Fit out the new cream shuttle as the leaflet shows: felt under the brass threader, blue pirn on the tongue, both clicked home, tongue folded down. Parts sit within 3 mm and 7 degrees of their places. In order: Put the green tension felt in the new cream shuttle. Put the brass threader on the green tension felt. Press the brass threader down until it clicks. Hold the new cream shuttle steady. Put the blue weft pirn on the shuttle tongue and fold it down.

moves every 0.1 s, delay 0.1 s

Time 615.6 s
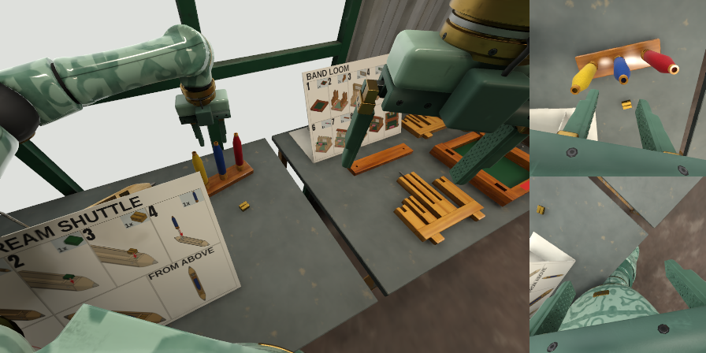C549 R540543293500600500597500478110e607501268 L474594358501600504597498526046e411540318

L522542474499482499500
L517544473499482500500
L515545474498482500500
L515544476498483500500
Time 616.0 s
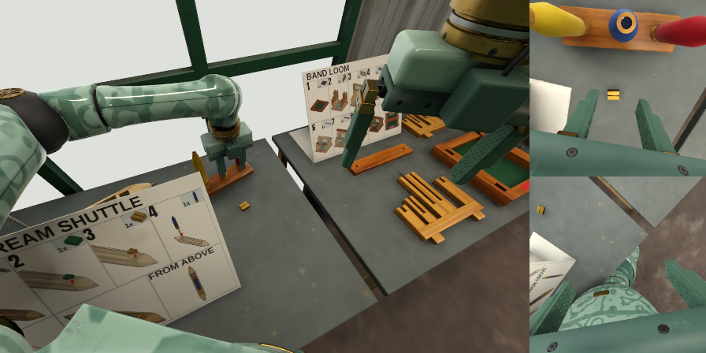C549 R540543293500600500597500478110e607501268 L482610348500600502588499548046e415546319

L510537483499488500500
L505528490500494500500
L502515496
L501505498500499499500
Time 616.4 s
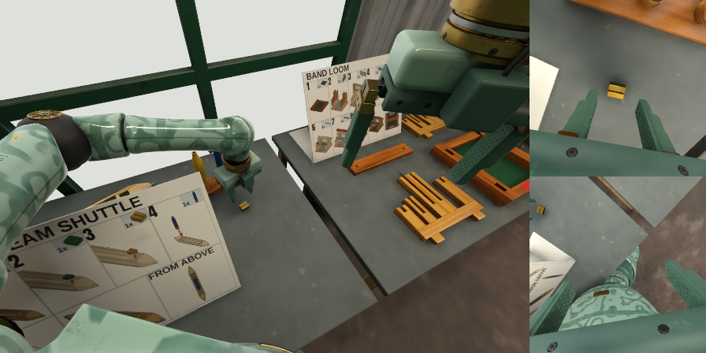C549 R540543293500600500597500478110e607501268 L486627341499600500578500563046e419555318

hold
L499499500
L499500500
L501508498500501500500
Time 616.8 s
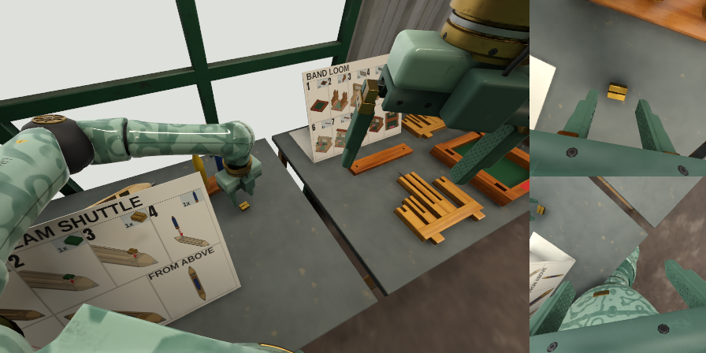C549 R540543293500600500597500478110e607501268 L487628341500600500577500564046e418556318

L502517497
L502520498
L501517499
L500510500
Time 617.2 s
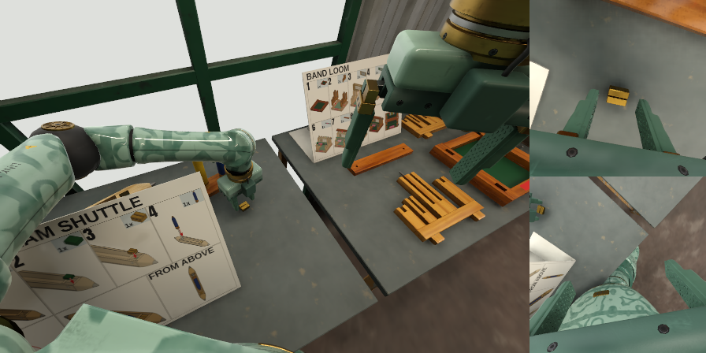C549 R540544293500600500597500478110e607501268 L487635340500600500578500563046e420560317

hold
hold
L500499499500500500460
L500499499500500500460
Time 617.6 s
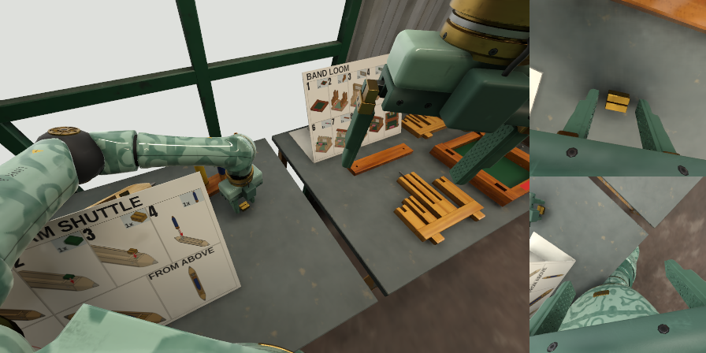C549 R540543293500600500597500478110e607501268 L487637340500600500578500563046e420561317

L500500500500500500474
hold
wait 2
L499487500
L497474503
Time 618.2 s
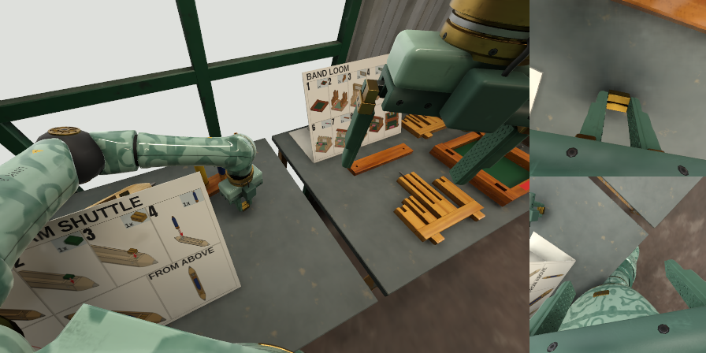C549 R540544293500600500597500478110e607501268 L487636340500600500578500563025e420560317

L492461508
L487453513
L482450515
L478451513500499500500
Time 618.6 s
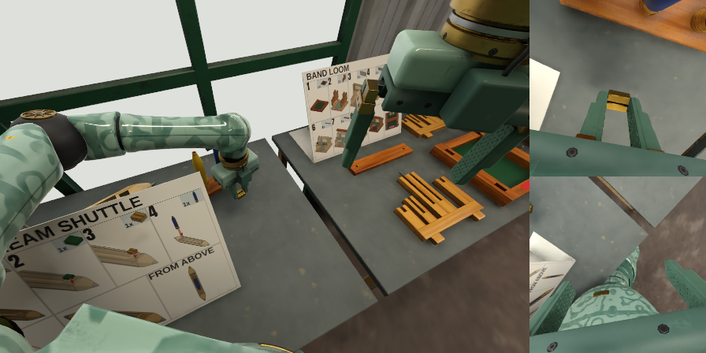C549 R540543293500600500597500478110e607501268 L484622343501600500577499563025e416552318

L470455506
L463461499
L456469491
L451476486
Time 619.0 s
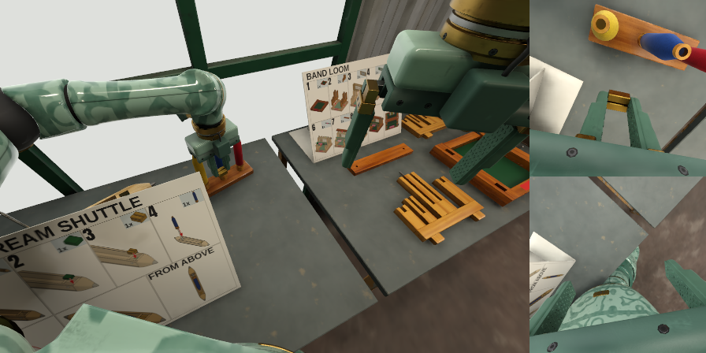C549 R540544293500600500597500478110e607501268 L469601346501600501577499564025e400539313

L449482483
L449485483
L447491485499499501500
L446497488
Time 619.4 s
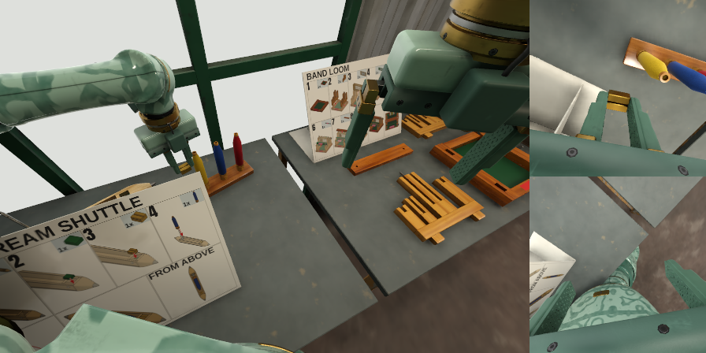C549 R540544293500600500597500478110e607501268 L448594340501600501577499564025e383536299

L446506493
L446514498
L450522504
L454528508500499500500
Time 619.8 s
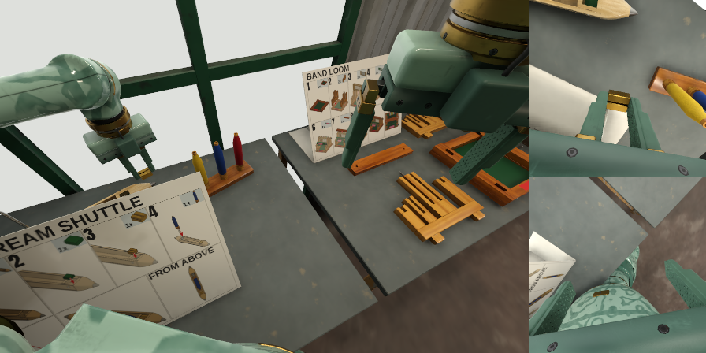C549 R540543293500600500597500478110e607501268 L427596339500600500576500564025e374537287

L457533511
L459535513
L460535514
L463535514
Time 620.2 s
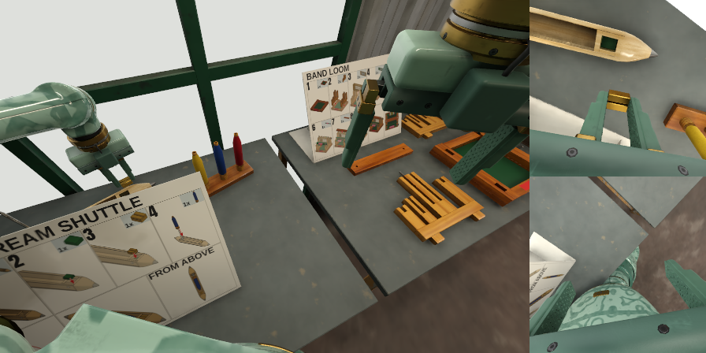C549 R540543293500600500597500478110e607501268 L406612344501600499576500565025e372541282

L474532510501499501500
L487526505
L495514502
L499504500501500500500
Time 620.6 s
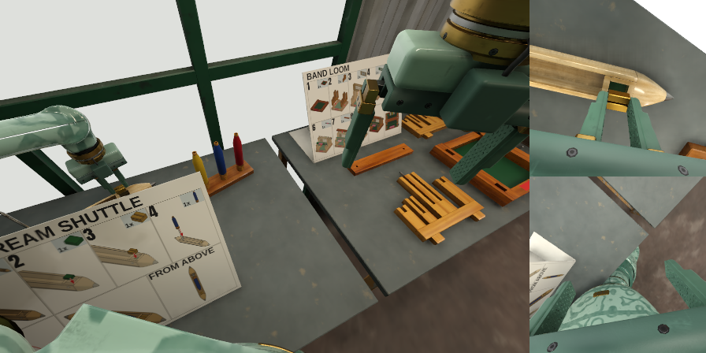C549 R540543293500600500597500478110e607501268 L397624348500600499575500566025e373543284

hold
hold
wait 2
L501499500
hold
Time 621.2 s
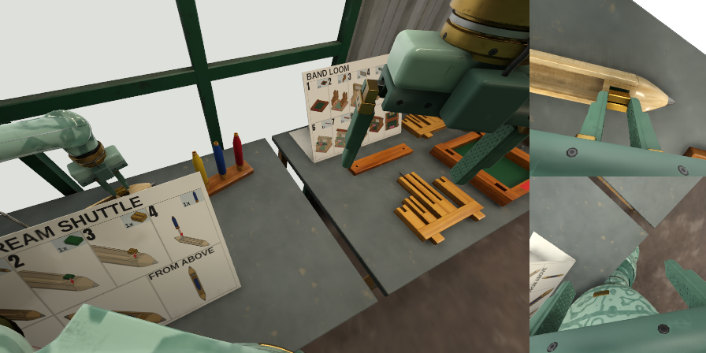C549 R540543293500600500597500478110e607501268 L397625348500600500575500566025e373544284

hold
hold
L500502500500501505500
L500504499500501510500
L501505499501501509500
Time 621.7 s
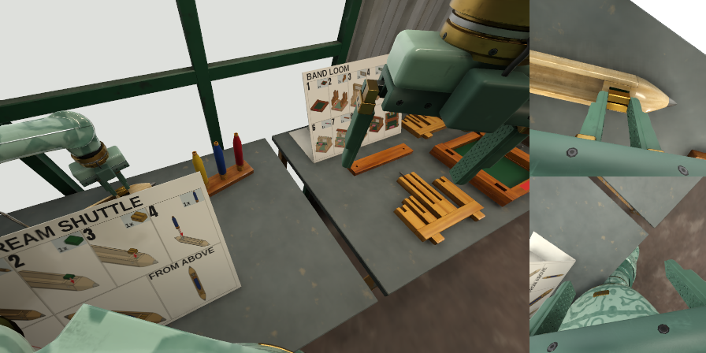C549 R540543293500600500597500478110e607501268 L397626348493600500576505565025e374544285

L501504500501501505500
L501503499500500502500
L502502499
L503500499
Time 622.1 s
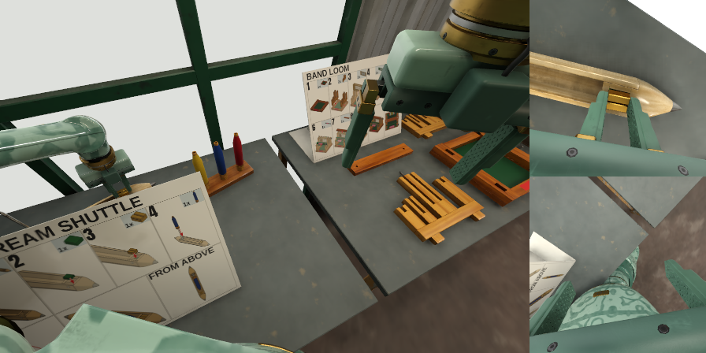C549 R540543293500600500597500478110e607501268 L397628348489599501576508565025e374545286

L503500499500500499500
L501503499499500493500
L500506500499500488500
L499504500500500491500
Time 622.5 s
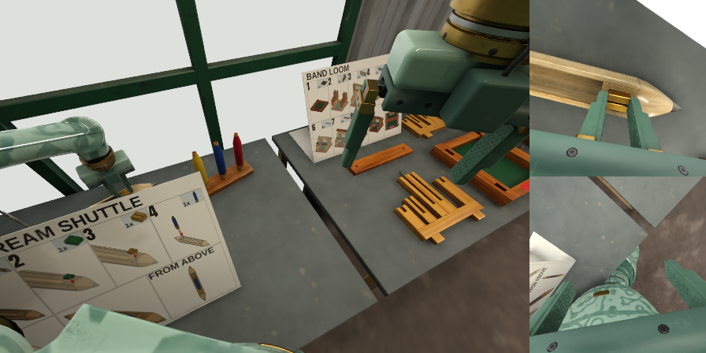C549 R540543293500600500597500478110e607501268 L398630348498600499576502564025e374545285

hold
hold
hold
hold
hold
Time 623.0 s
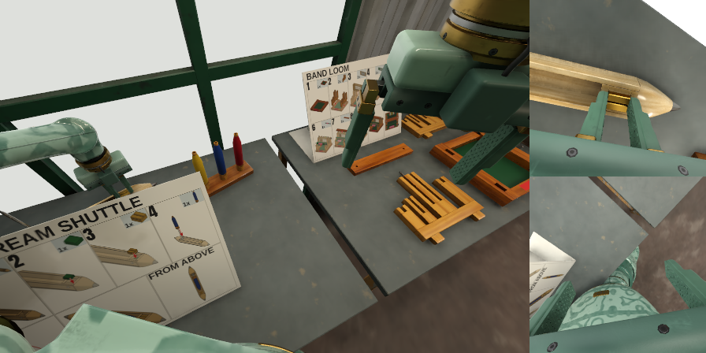C549 R540543293500600500597500478110e607501268 L398630348500600500576500564025e374545285

hold
L499500499
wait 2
L499499500500500500510
L499499500500500500509
hold
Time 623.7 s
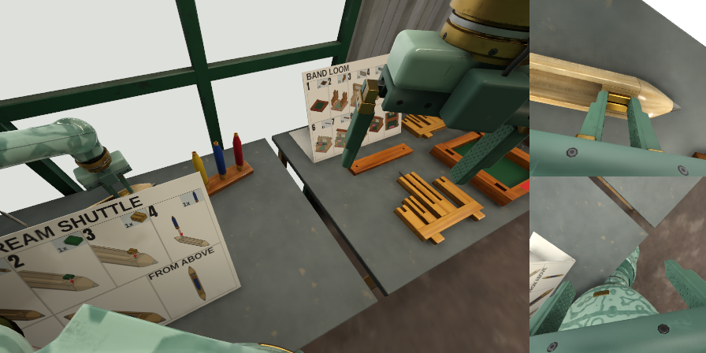C549 R540543293500600500597500478110e607501268 L397630348500600500576500564031e374545285

L501500499
hold
L500498500
L500497500500500500466
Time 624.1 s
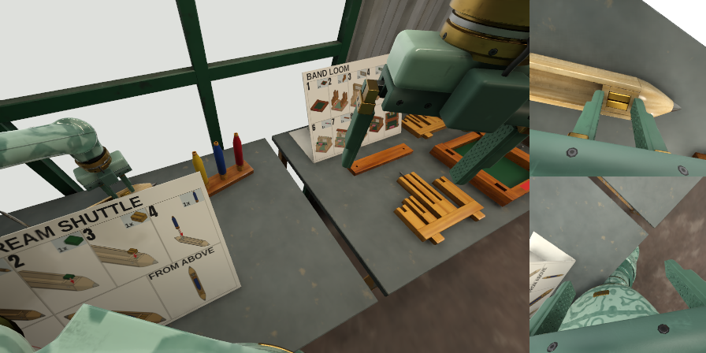C549 R540543293500600500597500478110e607501268 L397630348500600500576500564034e374545285

L500497500
hold
hold
L500500499
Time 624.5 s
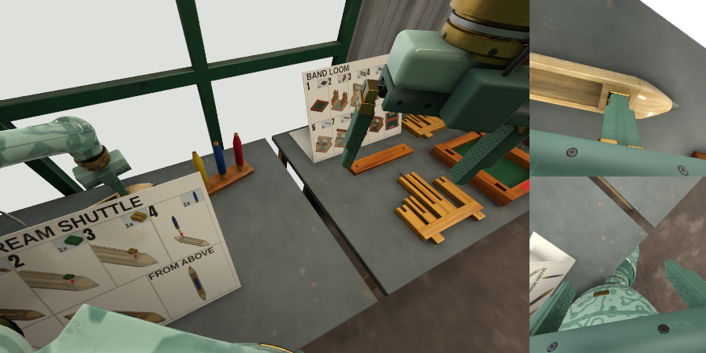C549 R540543293500600500597500478110e607501268 L397629348500600500576500564000e373545285

L500503499
L500507500
L500509500
L500510499
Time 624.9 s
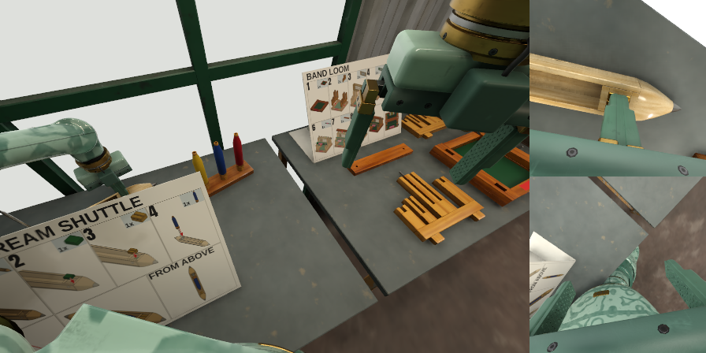C549 R540543293500600500597500478110e607501269 L397630348501600500576500565000e374545285

hold
L499510500
hold
hold
L500498500
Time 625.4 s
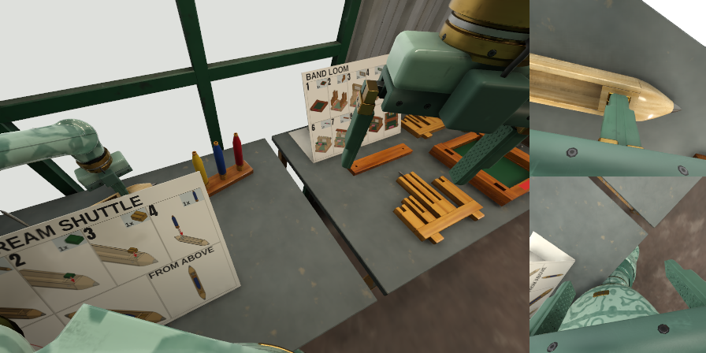C549 R540544293500600500597500478110e607501269 L397630349500600500576500565000e373546286

L502484500500501500510
L513467503500506500500
L525457505500511500509
L535458508500513500500
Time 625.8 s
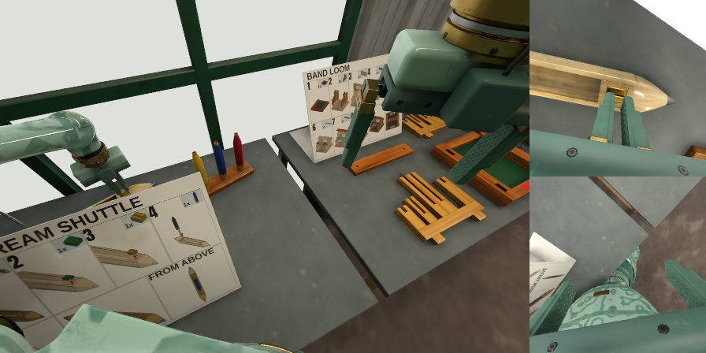C549 R540543293500600500597500478110e607500268 L401621349500600500580500560019e373543285

L540463511500514500510
L542466513499515500500e515492524
L544466513499515500510
L544466513500515500500
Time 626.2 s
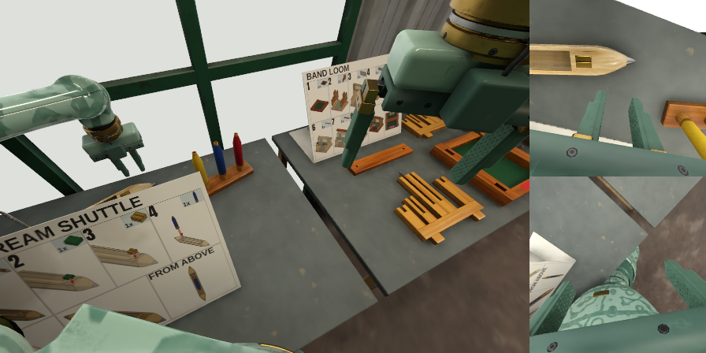C549 R540543293500600500597500478110e607500268 L416607353500600500590500544029e377541291

L544468513500515500509
L545471514500514499500
L547475514500514499500
L549481514500514500500
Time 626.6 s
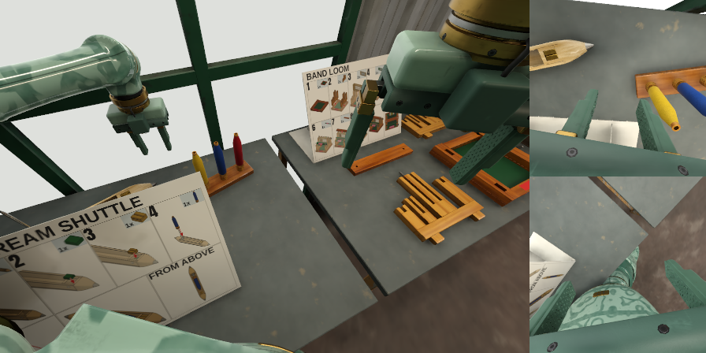C549 R540544293500600500597500478110e607501268 L435593358500600500597500524048e387538302

L551486515500515500500
L553490516500515500500
L550495515500513500500
L537504510501509500500
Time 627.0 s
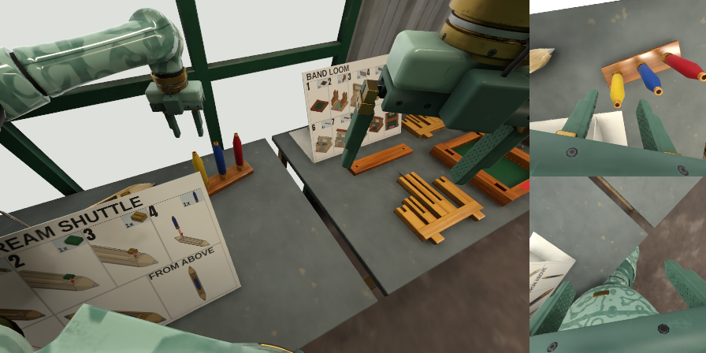C549 R540544293500600500597500478110e607501268 L457587364500600499600500502048e403535314

L522511506501506500500
L509509502
L502504500
hold
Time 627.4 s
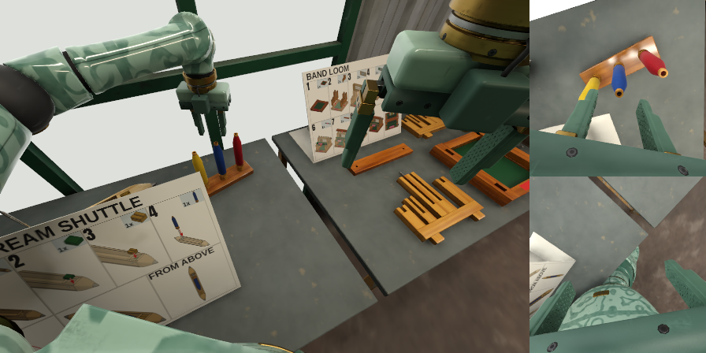C549 R540544293500600500597500478110e607501268 L469590367499600499600501492048e414537319

hold
L500507498
L501516497
L501523498
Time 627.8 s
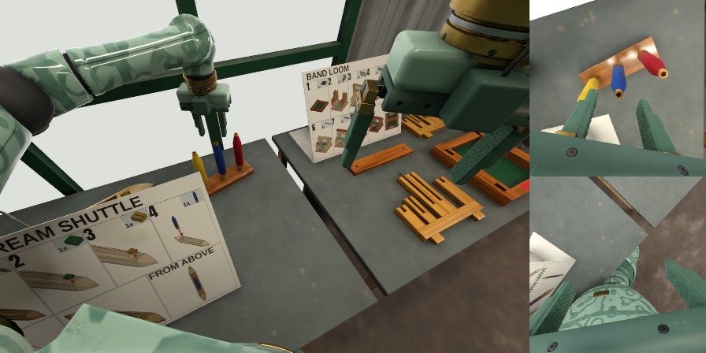C549 R540544293500600500597500478110e607501268 L469591367500600500600500492048e413538319

L501527499
L500529499
L500528499
L500522499
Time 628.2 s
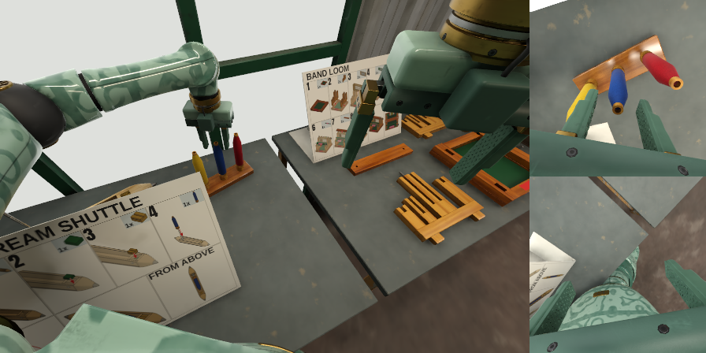C549 R540544293500600500597500478110e607501268 L469604366500600500600500492048e414545318

L500515499
L500508499
hold
hold
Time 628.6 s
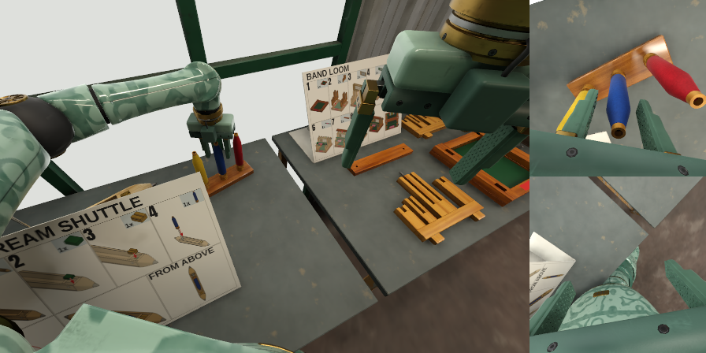C549 R540544293500600500597500478110e607501268 L469610366500600500600500492048e414548318

L500499500500500500460
L500499500500500500460
L500499500500500500460
L500500499500500500474
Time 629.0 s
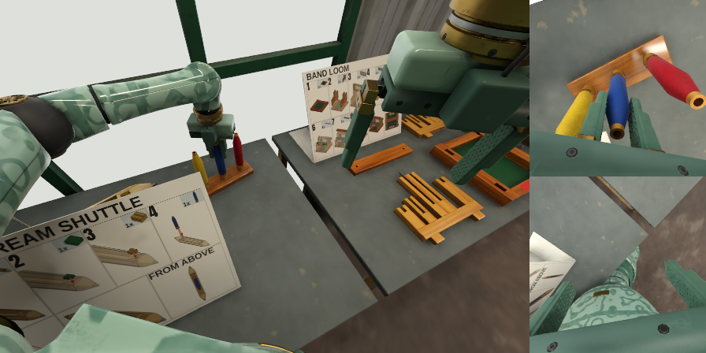C549 R540544293500600500597500478110e607501268 L469610366500600500600500492025e414548318

hold
hold
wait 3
L499490500
L499480500
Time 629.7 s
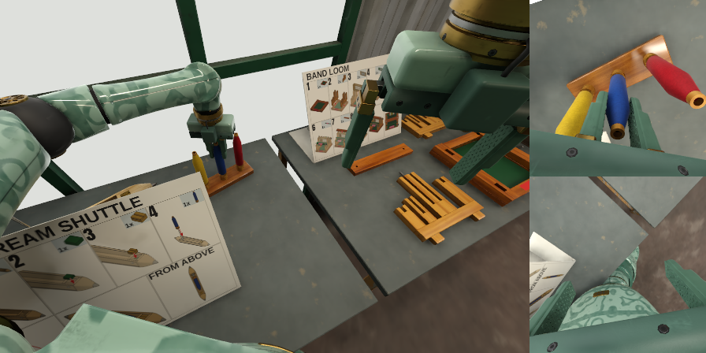C549 R540544293500600500597500478110e607501268 L469610366500600500600500492025e414548318

L500473500
L498470500
L491468503500502500500
L481467506500504500500
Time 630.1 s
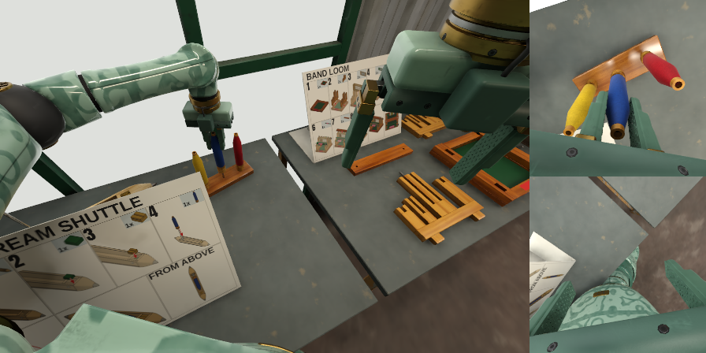C549 R540544293500600500597500478110e607501268 L468598366500600500600500491025e412541318

L468470508500506500500
L459474508500508500500
L454479499500510500500
L452482489500510500500
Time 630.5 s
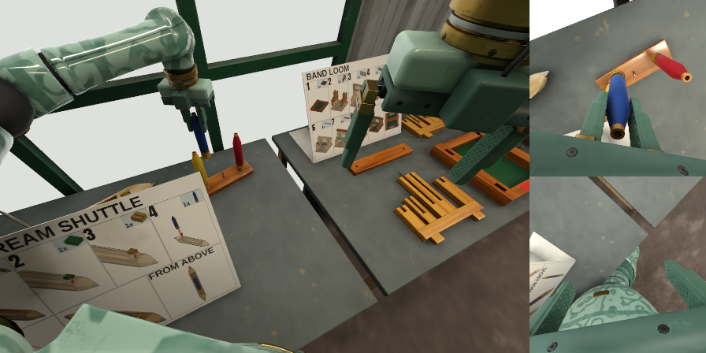C549 R540544293500600500597500478110e607501268 L454586370500600500598500481025e403536314

L452484481500510500500
L452486477500510500500
L453488476499510500500
L453488476499509501500
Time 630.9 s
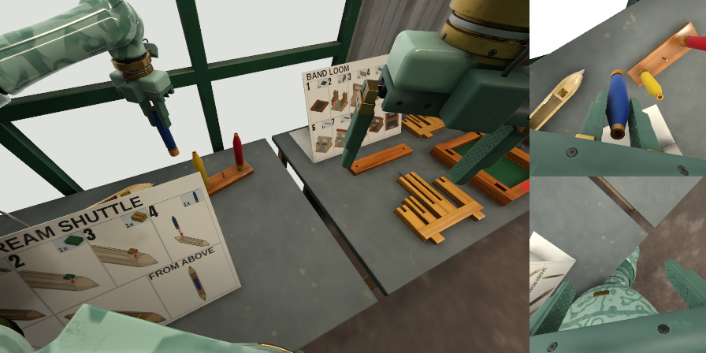C549 R540544293500600500597500478110e607501268 L433579363501600501594500466025e387534302

L454487476499509501500
L454487475499510500500
L454488474500510500500
L454490473500510500500
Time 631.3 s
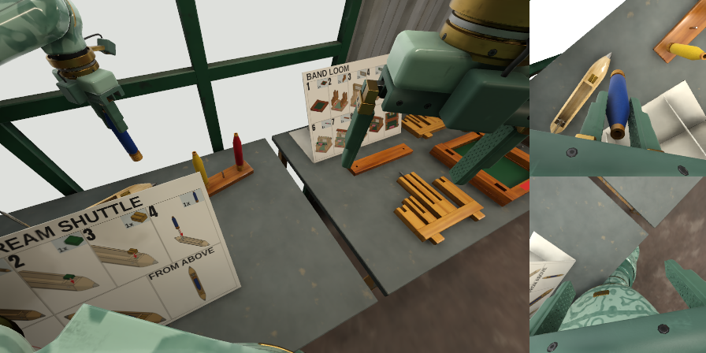C549 R540544293500600500597500478110e607501268 L415575354500600500589500455025e378534292

L455491472499510500500
L456491471499510501500
L456492469500510501500
L457493467500509500500
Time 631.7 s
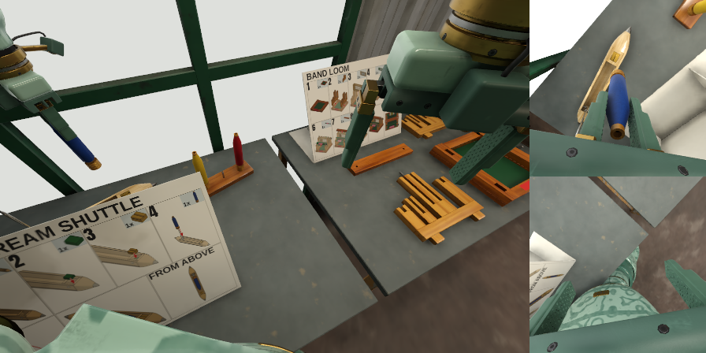C549 R540544293500600500597500478110e607501268 L393570341500600500580500440025e367534272

L458493466499509500500
L459494466499510500500
L459495467500510501500
L461496468500509501500e496504469
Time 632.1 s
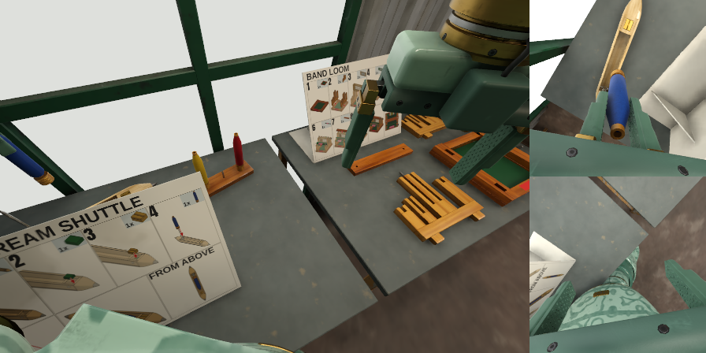C549 R540544293500600500597500478110e607501268 L376568329501600500572499431025e364534260

L472503476500506500500e498506478
L483511486499503500500e499507486
L493510494
hold
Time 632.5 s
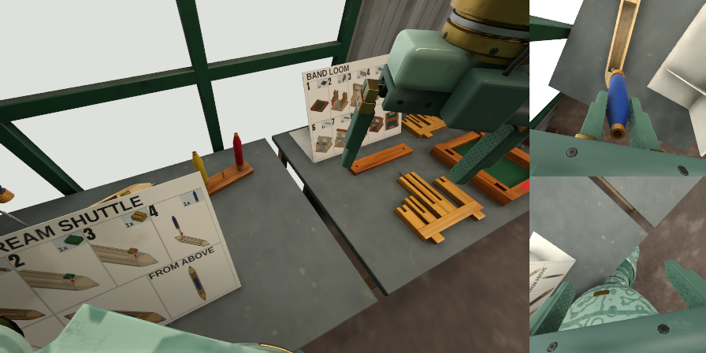C549 R540543293500600500597500478110e607501269 L363569319500600500565500424025e362536249

hold
hold
hold
L492501495500501500500
L486503491
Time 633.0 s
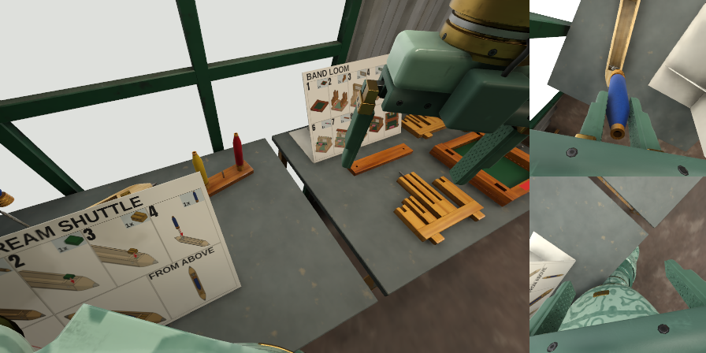C549 R540544293500600500597500478110e607501268 L363570319500600499565500424025e362537248

L487506491
L492509494
L496510497
L500509499
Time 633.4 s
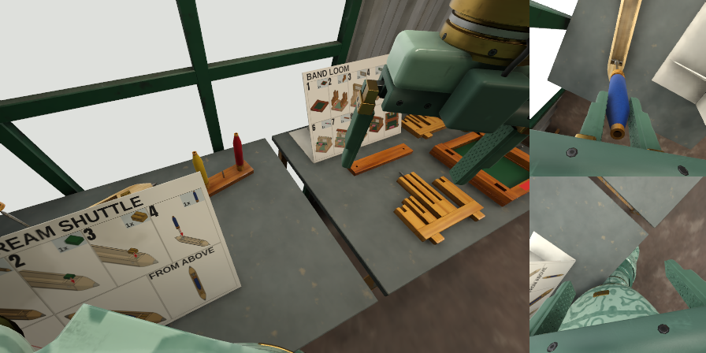C549 R540544293500600500597500478110e607501268 L358573316500600499564499424025e362538245

L500505499
L500501499501500500500
hold
hold
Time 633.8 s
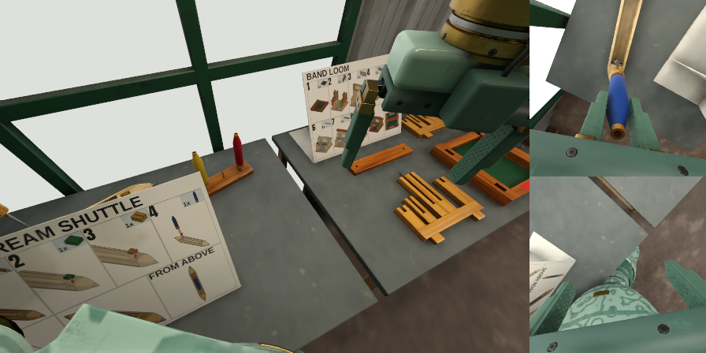C549 R540544293500600500597500478110e607501268 L358575316500600500564500424025e362538244

L501512500
L501525500
L500534500
Re500500500 L500539500e501511496
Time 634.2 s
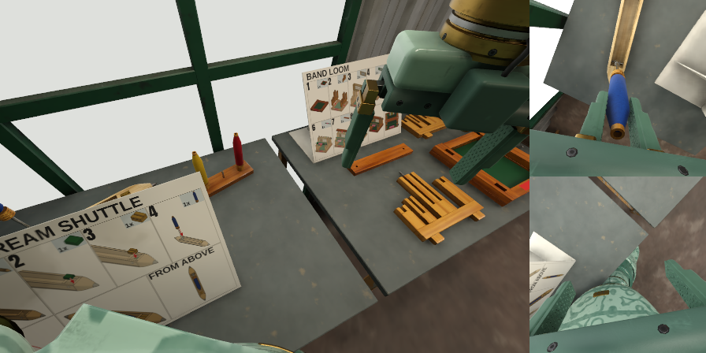C549 R540544293500600500597500478110e607501268 L358580316500600500564500423025e362539243

L500542500e502512496
L501540499e501509499
L501531499e501507499
L500522499
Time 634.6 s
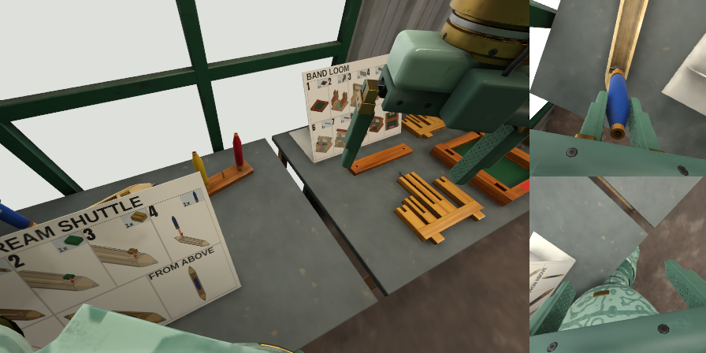C549 R540543293500600500597500478110e607500268 L358600315500600499564500423025e363544242

L500515500
L500511500500500499500
L500506499
L499502499
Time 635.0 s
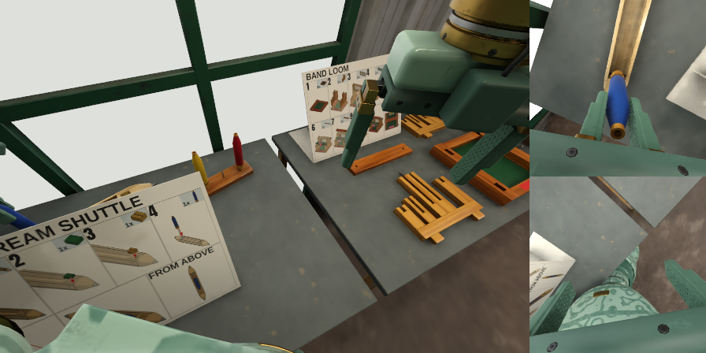C549 R540544293500600500597501478110e606501269 L357604316500600501564501423025e362545243

L499497499
L499494499
L500493499
hold
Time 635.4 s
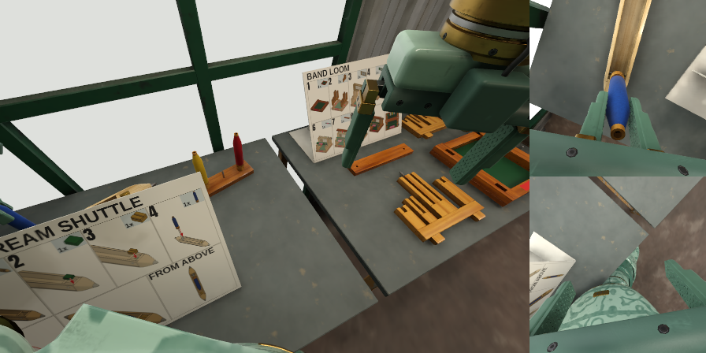C549 R540543293500600500597500478110e607501268 L357603316500600500564500423025e363544242

hold
hold
L508503506500500500508
L517507513
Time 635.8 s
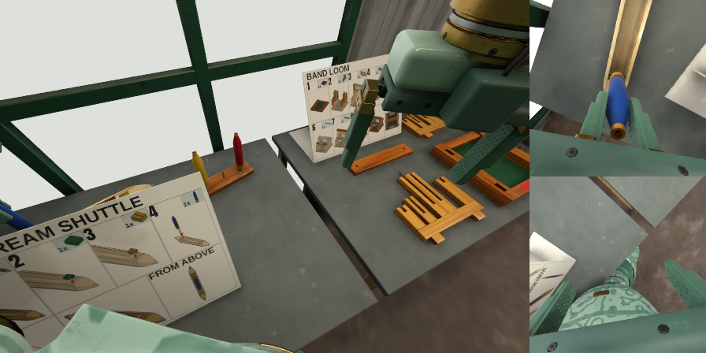C549 R540543293500600500597500478110e607501268 L358603316500600500564500424025e363544242

L524510520500500500508
L528511523500500499508
L528516523
L527521522500501499508
